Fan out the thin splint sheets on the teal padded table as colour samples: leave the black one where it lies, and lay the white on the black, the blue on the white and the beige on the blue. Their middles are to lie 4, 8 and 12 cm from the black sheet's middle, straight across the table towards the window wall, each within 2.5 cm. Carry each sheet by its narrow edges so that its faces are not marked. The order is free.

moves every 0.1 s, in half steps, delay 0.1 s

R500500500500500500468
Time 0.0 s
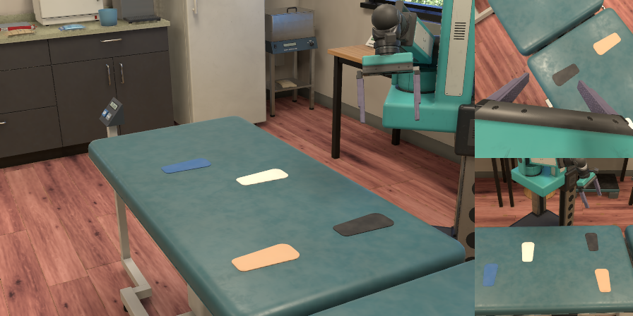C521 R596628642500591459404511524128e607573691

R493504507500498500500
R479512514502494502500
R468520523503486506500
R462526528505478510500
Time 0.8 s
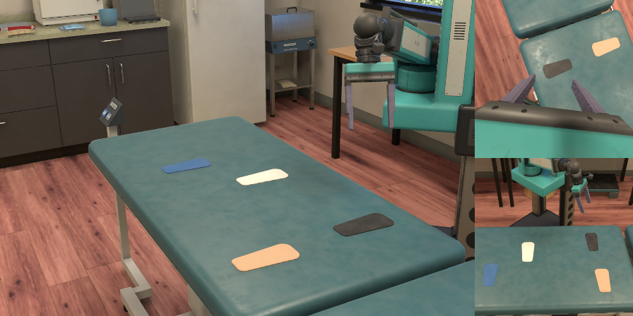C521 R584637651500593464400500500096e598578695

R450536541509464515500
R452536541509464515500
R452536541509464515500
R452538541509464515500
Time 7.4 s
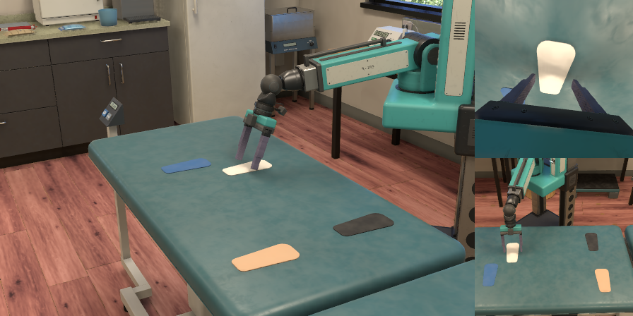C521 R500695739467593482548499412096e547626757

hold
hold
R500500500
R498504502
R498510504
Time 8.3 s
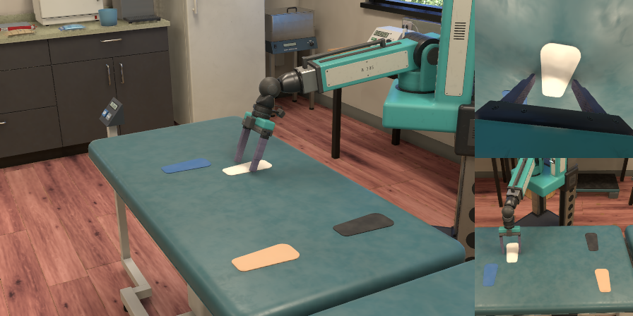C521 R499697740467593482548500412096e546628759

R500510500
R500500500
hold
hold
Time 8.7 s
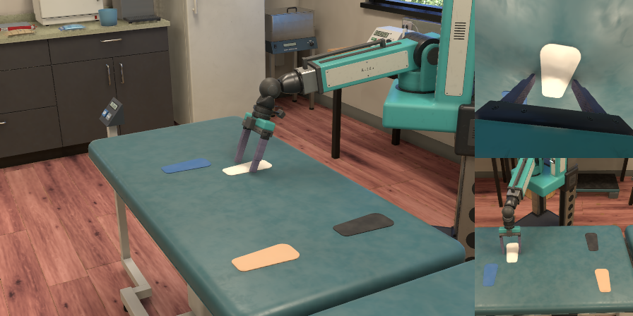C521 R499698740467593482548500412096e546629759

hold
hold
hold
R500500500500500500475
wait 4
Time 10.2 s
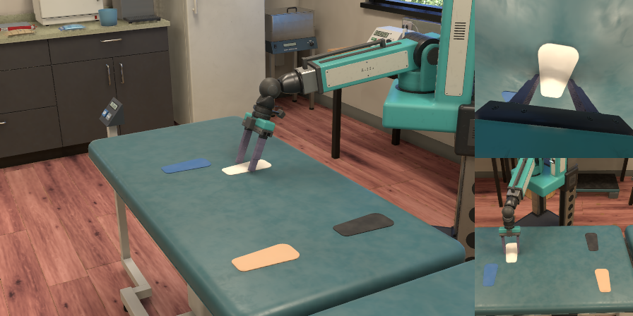C521 R499698740467593482548500412076e546629759

R504470496
R505468493
R505480493
hold
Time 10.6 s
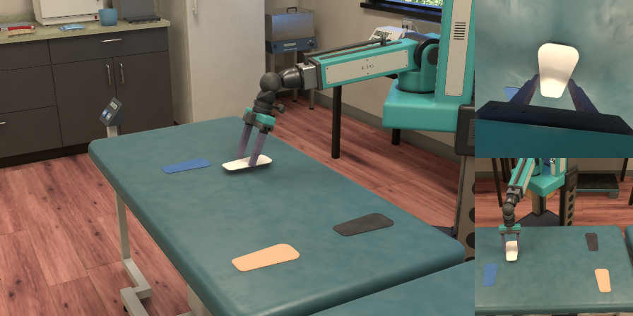C521 R500692740467593482548500412076e547624758

hold
hold
R508492481
R518488460
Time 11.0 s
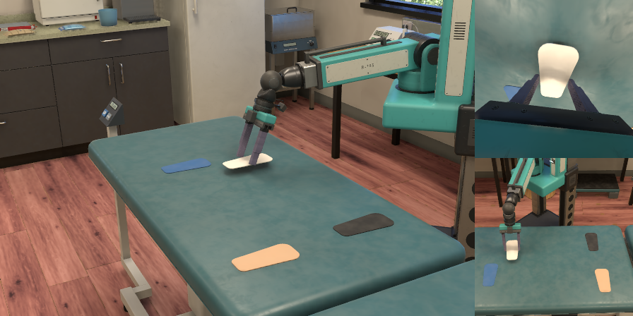C521 R500691739467593482548500412076e547624758

R532488435
R542492416
R551494405500502500500
R555496402
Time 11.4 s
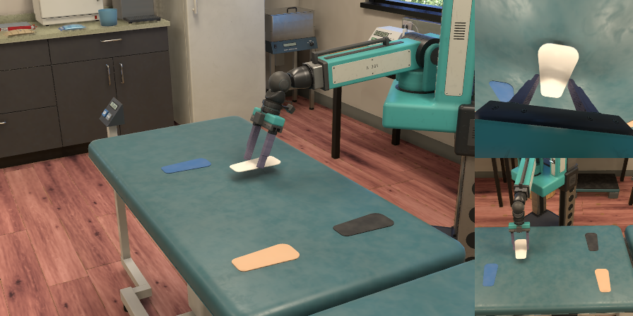C521 R507689724467593483547500412076e552622747

R557496402
R559496402
R563496404
R565498405498500500500
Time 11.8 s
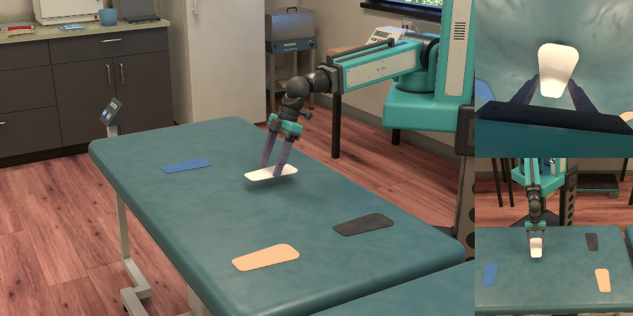C521 R520688703467593483547501412076e563621730

R565498407498502500500
R567498407
R570498409
R572500411498500498500
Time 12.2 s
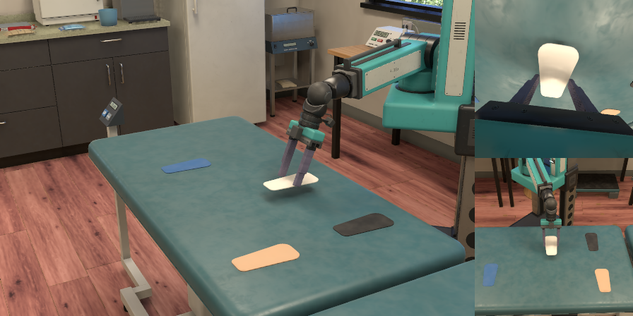C521 R534688683466593483546501411076e575621714

R574500415
R576500416
R578500416500500498500
R579502418
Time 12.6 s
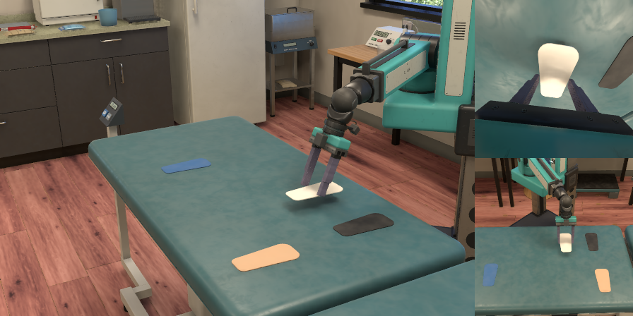C521 R550688665466593483545500411076e587621698

R581504420
R583504424498502500500
R585506424
R585510428
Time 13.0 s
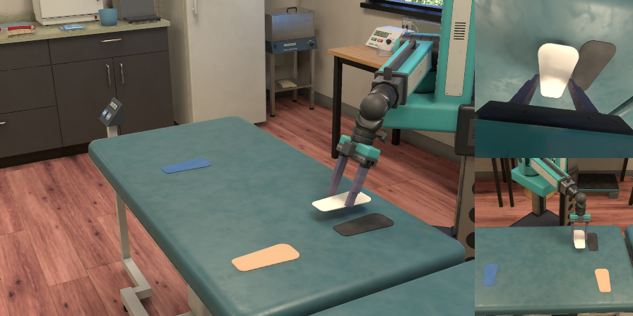C521 R568689648466592483544500410076e601622683

R578516436500500498500
R567520447
R549524461
R530526475
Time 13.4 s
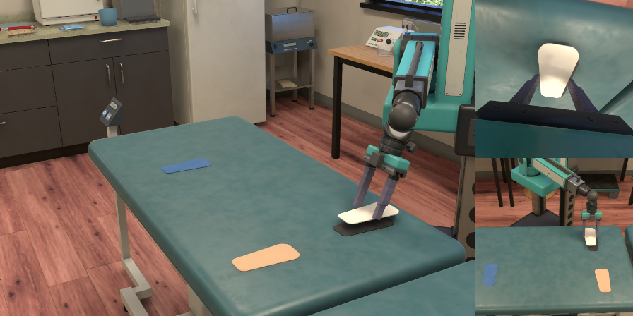C521 R583693635466593484544500410076e614624671

R515520489
R506514497
hold
hold
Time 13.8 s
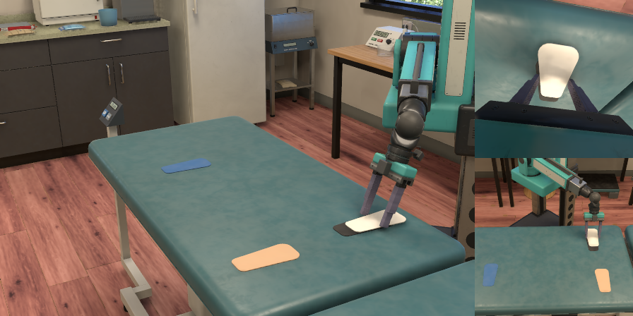C521 R586697632466593483544500410076e617628668

hold
hold
R498500500500500500520
hold
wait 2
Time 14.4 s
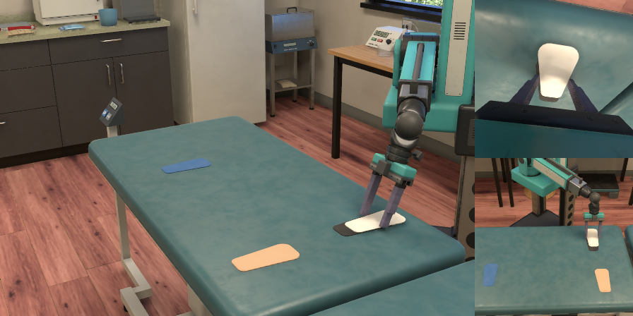C521 R586697632466593483544500410086e617628668

hold
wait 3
R496488504
R489474509
R474468523
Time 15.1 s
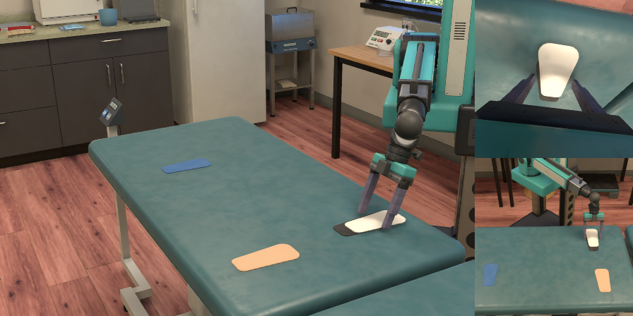C521 R586696633466593483544500410096e617628668

R455472538
R435476554
R420480566500500502500
R412486571
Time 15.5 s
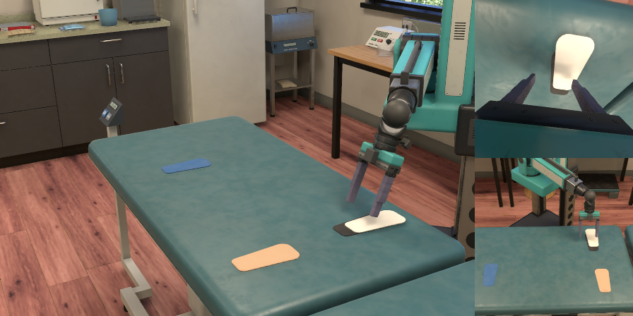C521 R577690640467593483544499410096e610622675

R413490573
R413492573
R411494573
R413496573
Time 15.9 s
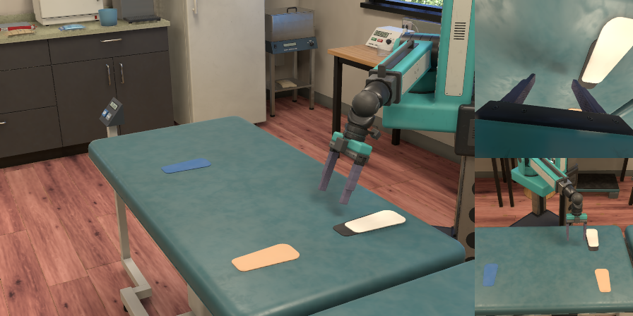C521 R558687656466593483544500410096e595620689

R413496575500500502500
R413496575
R411498573
R411498573500502502500
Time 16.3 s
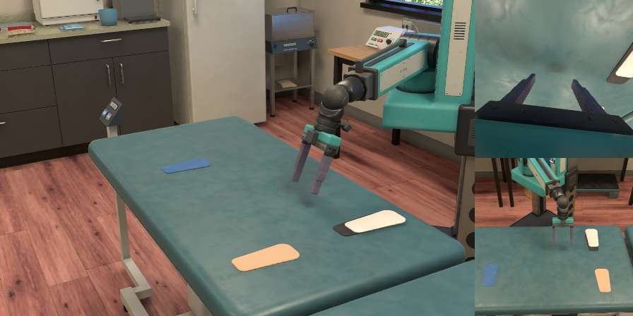C521 R540687671466592482544499410096e580620702

R411498573
R413498575
R413500573500500504500
R413500573
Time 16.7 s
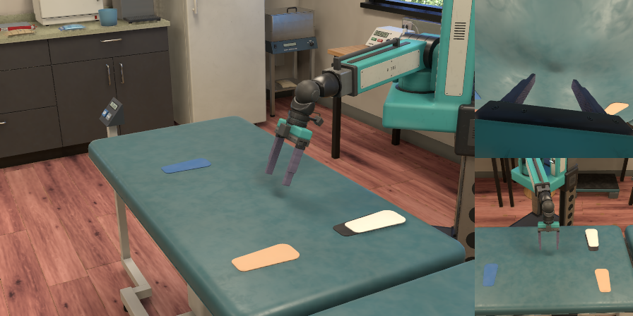C521 R521686687466592482544499410096e564620715

R413500573
R411500575
R411502575
R413502573
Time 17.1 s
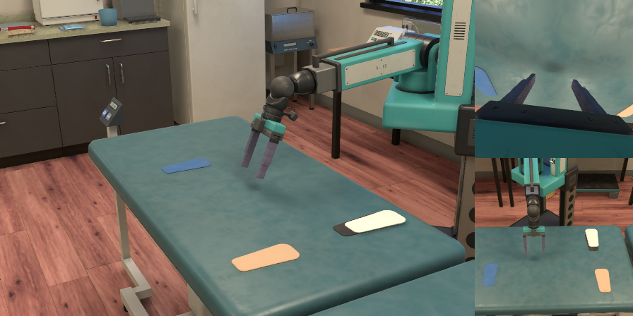C521 R502686703464592482544500410096e549620727

R413502573500500502500
R413502573
R413502573
R413502573500502502500
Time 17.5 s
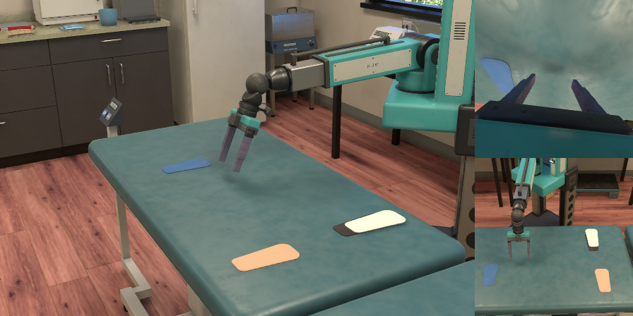C521 R483687719464592482544500410096e532621740

R413504575
R413506575
R413508573500500502500
R418510566
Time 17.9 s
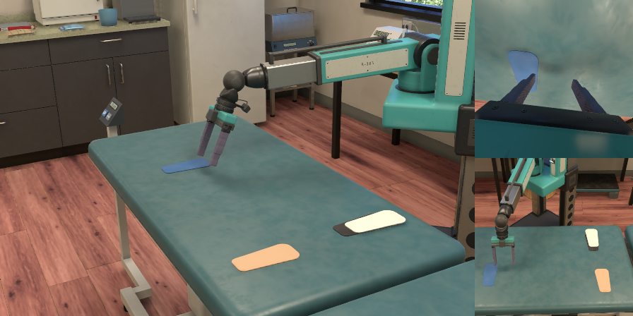C521 R464688734464591482544500410096e514622752

R427512559
R444516548
R459520536
R478518518
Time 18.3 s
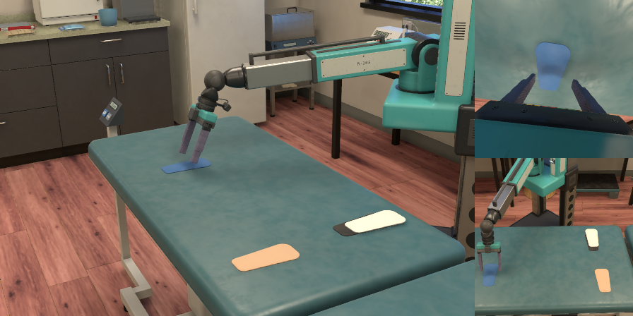C521 R449691747463591482544500410096e499625763

R491514507
hold
hold
R500500500
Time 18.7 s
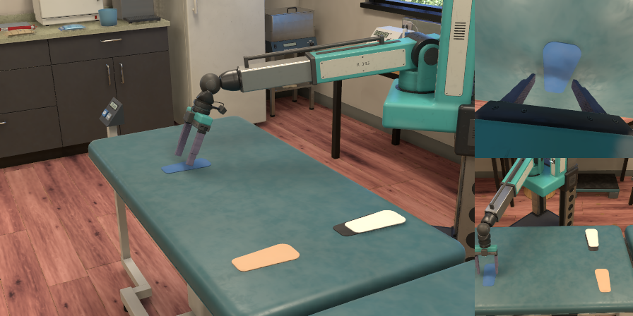C521 R446694750463591482544500410096e496627765

hold
R500502500
R504510496
R507518489
R505518491
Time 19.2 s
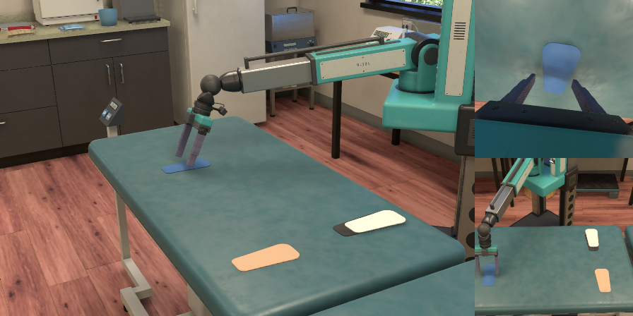C521 R446695749463591482544500410096e497628765

R502514498
hold
hold
R500500500500498500475
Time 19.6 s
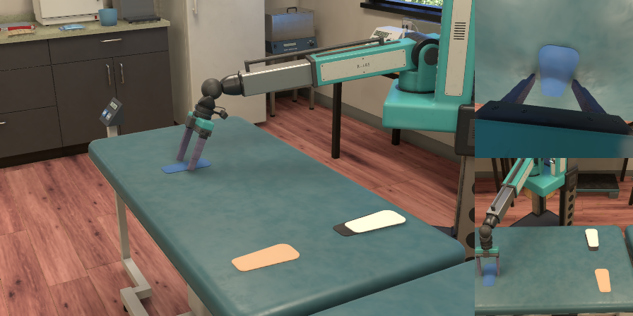C521 R447697748463591482544500410096e497631764

hold
hold
hold
hold
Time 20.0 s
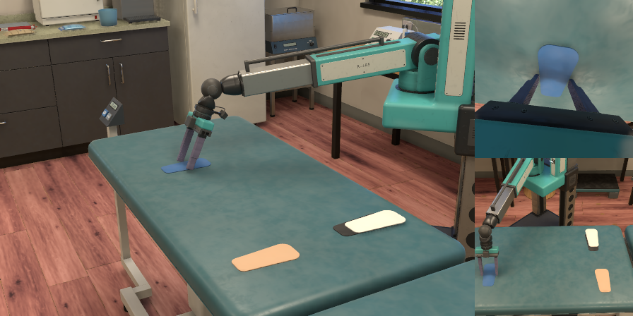C521 R447698748463591482545500411076e497631764

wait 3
R500490500
R500478500
R504470496
R507468493
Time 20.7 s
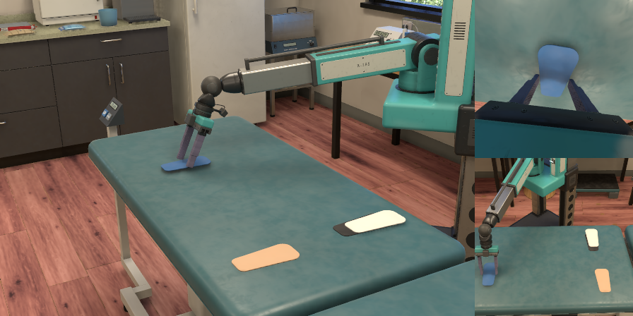C521 R447695748463591482545500411076e497629764

R506480495
hold
R500500500
hold
R504498498
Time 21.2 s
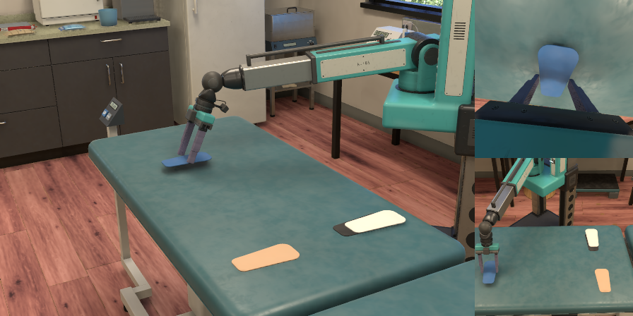C521 R448691747463591482545500411076e498625763

R513492489
R528486475
R546486457
R563490442
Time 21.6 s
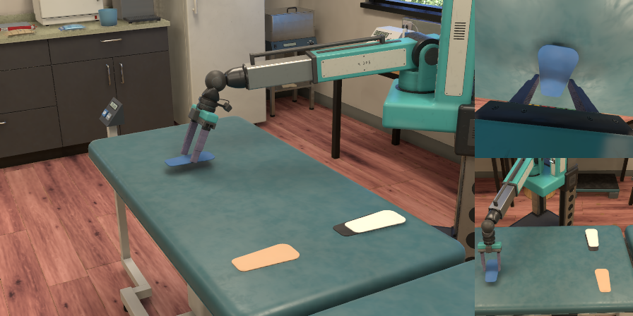C521 R452690744463591482545500411076e501624761

R576494432
R583494426498500500500
R585496426
R585496426
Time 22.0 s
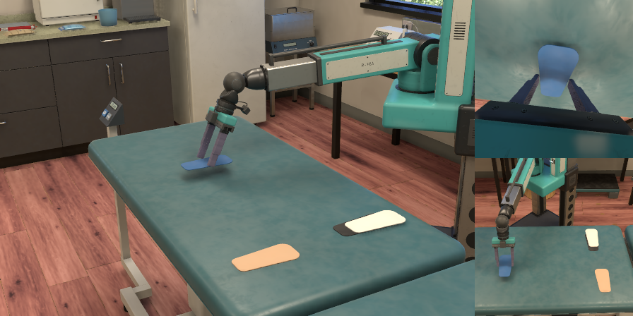C521 R468688729462591481544500410076e517623750

R587496425
R587498425
R587498425
R587498427
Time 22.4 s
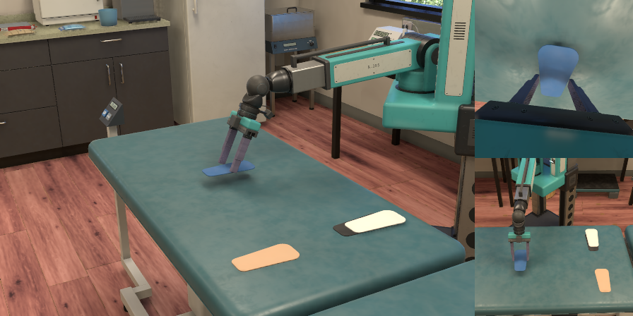C521 R487688713462591481544500410076e534622737

R590498429
R590498429
R590498429
R590500431
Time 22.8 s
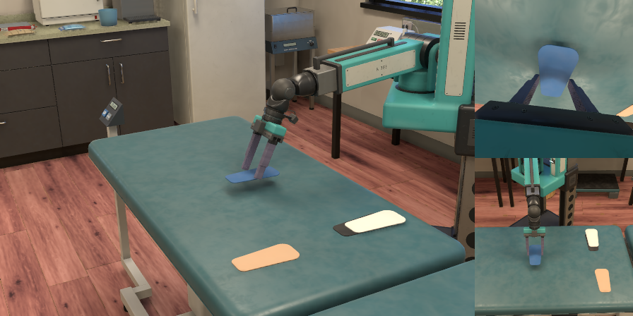C521 R506687698462591482544500410076e552622725

R592500431
R592500431
R592500433
R592500433500500498500
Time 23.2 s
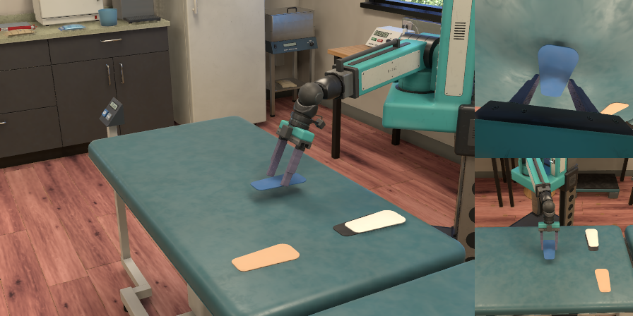C521 R525687683462591482544500410076e569621713

R594500433
R594500435
R594500435
R594502435
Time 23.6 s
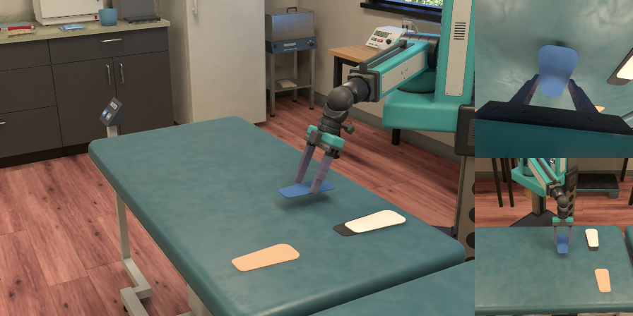C521 R546687669462591482544500410076e585621702

R594502437
R595502439
R597504439
R595506439
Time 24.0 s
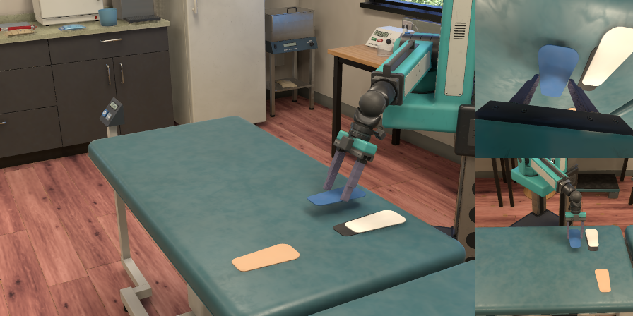C521 R566688655462591482544500410076e602621691

R597508439
R595512441
R583516448
R566518459
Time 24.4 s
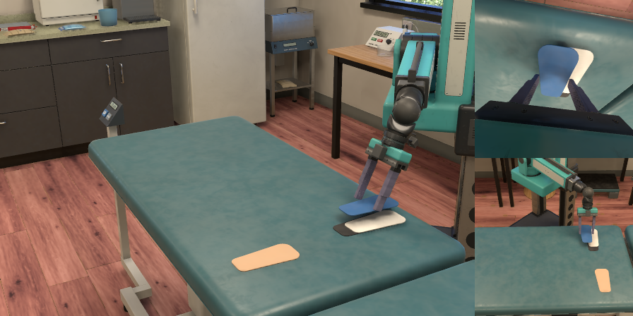C521 R586690642462591482544500410076e618623680

R545522472
R529524483
R515520493
R506512497
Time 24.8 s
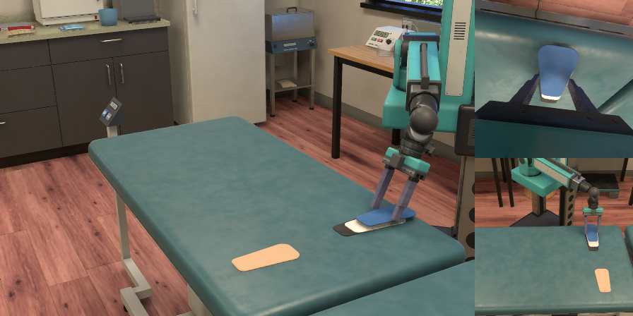C521 R595695637463591482544500410076e627627674

hold
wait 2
R498500500500500500520
hold
hold
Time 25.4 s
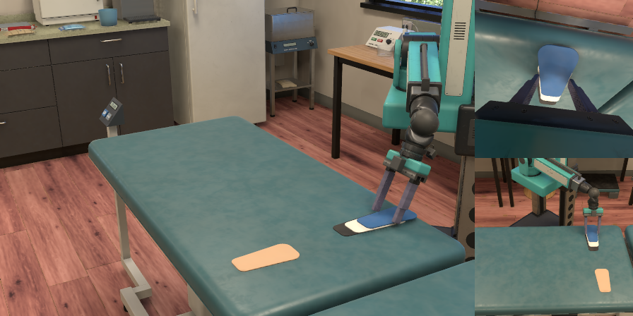C521 R595696637463591482544500410076e627628674

hold
hold
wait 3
R496484498
R487470493
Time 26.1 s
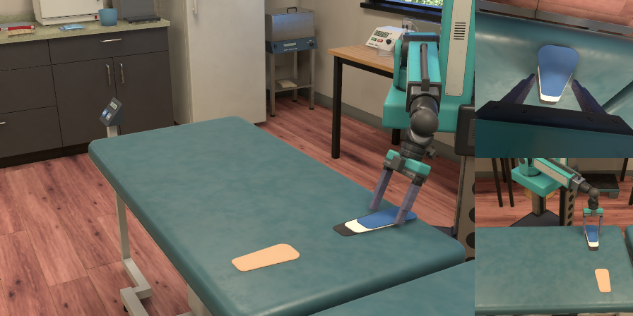C521 R595696637463591482544500410096e627628674

R466464481
R443468469
R421474455
R407480449502500498500
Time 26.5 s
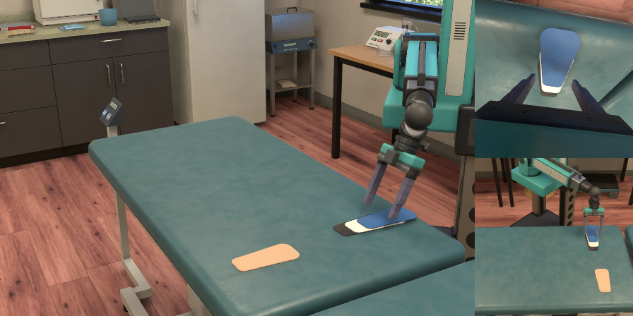C521 R588689633463591482544500410096e621623670

R400488445
R400492443500500498500
R402496445
R400498445500500498500
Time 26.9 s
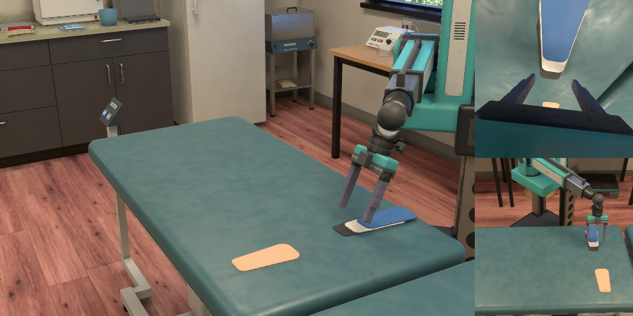C521 R568686622465592483544500410096e602620657

R400500445
R400500445502500500500
R402502445
R400504445500500498500
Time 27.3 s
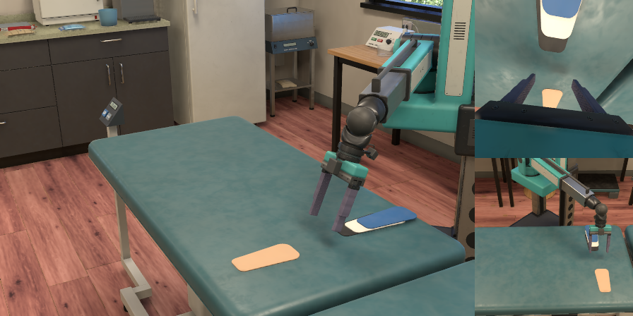C521 R547686610466593483544500410096e582620643

R400506445
R400506445500500498500
R405510447
R411514450500500500500
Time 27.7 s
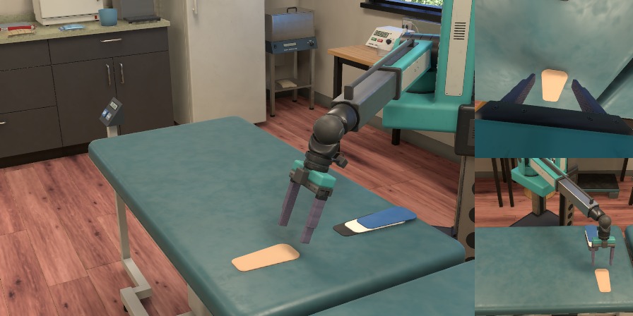C521 R526687598468593484544500410096e561621631

R428520461500500500500
R447524471
R472522483
R489516493
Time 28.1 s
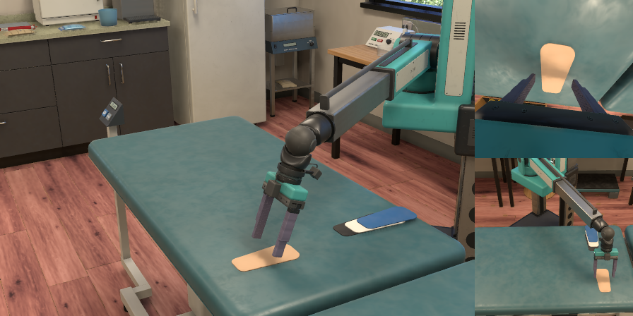C521 R510691589468594485544500410096e546624621

R498508500
hold
hold
hold
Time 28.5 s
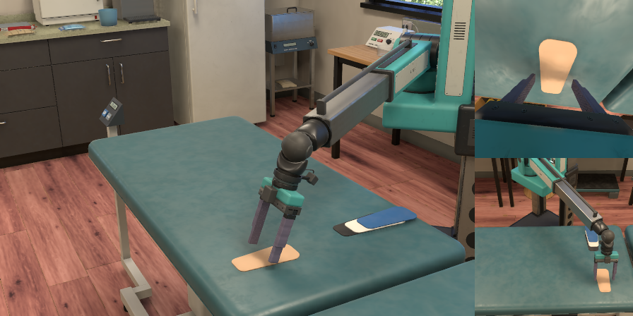C521 R508694589468593484544500410096e544626620

R503510506502500498500
R503520510502500496500
R503520508502500496500
R500512504
R500506502
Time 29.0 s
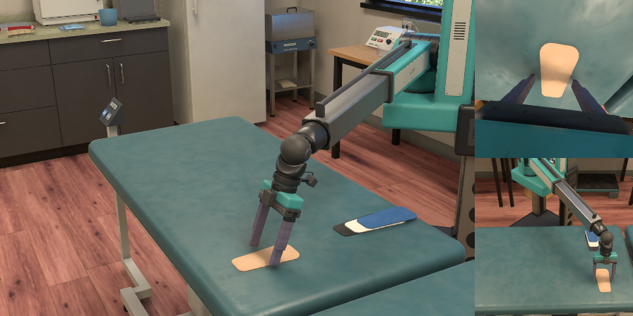C521 R509697590470594485544500410096e544629621

hold
R500500500500500500475
R500500500
hold
hold
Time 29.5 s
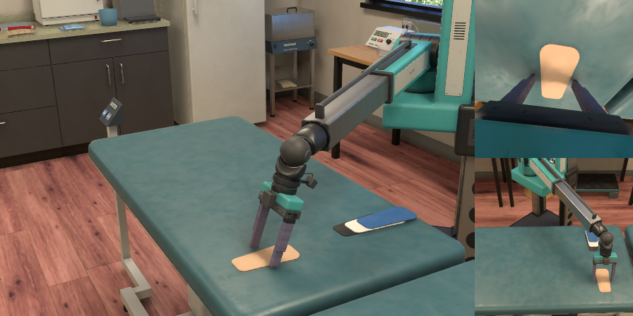C521 R509698590470594485544500410096e544629621

hold
hold
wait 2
R500490500
R500480500
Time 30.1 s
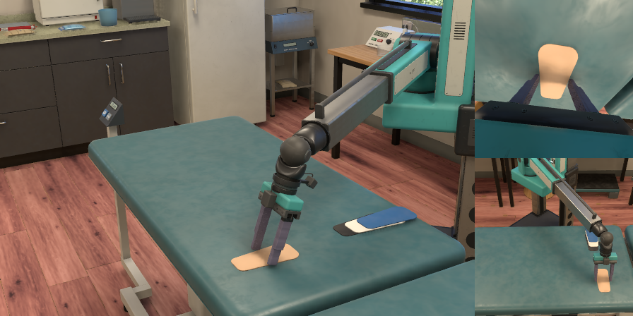C521 R509698590470594485544500410076e544629621

R504470504
R509468505
R508478503
hold
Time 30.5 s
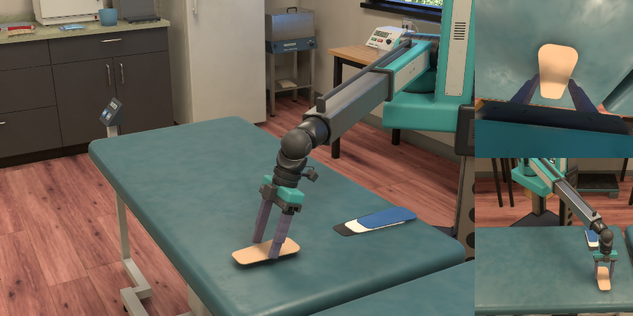C521 R510692591470594485544500410076e544625622

hold
hold
R513490509
R528484517
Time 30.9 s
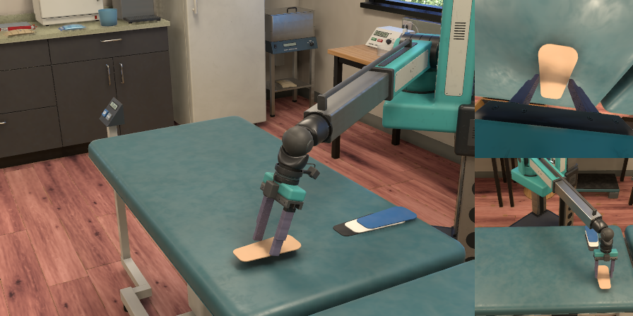C521 R510691591470594485544500410076e545624622

R549482527
R566486534
R583490544
R593492551
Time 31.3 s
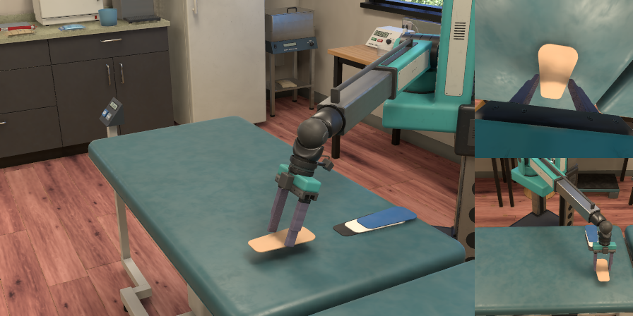C521 R522688597470594485544500410076e554621627

R600494555
R602494555
R600496555
R600496555
